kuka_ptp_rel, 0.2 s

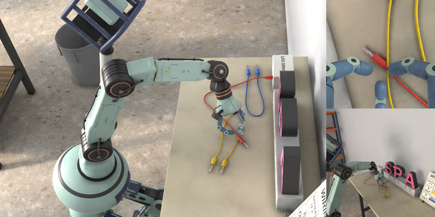R joints -34 7 93 -43 65 -90, 518 152 892, 40 -35 -85, -65 55 -53, 26, tips 0 -21 133, 18 10 132, -18 10 132. Torso joints 11. Base. Camera 813 -894 2227, -33 60 -73, 93 35 -14

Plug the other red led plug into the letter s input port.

PTP_REL {A1 1.00, A2 0.53, A3 0.85, A4 -0.30, A5 -1.71, A6 0.27}
GRIP(25.2)
